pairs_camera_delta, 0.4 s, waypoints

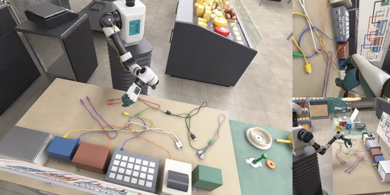R -137 29 975, -76 42 50, -1 76 -65, 16, tips 15 25 124, 15 69 126, 6 43 74, -10 41 66, -22 39 59. Base. Camera 910, 7 -65 -75

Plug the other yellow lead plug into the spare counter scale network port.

position x=+15 y=+59 z=+76 rotation rx=-1.4 ry=+12.7 rz=+14.7 grip=+1 thumb thumb_x=+0 thumb_y=+0 thumb_z=+0 index index_x=+0 index_y=-1 index_z=+0 middle middle_x=+0 middle_y=+0 middle_z=+0 ring ring_x=+0 ring_y=+0 ring_z=+0 little little_x=+0 little_y=+0 little_z=+0 | base forward=+0 left=+0 turn_left=+0.0
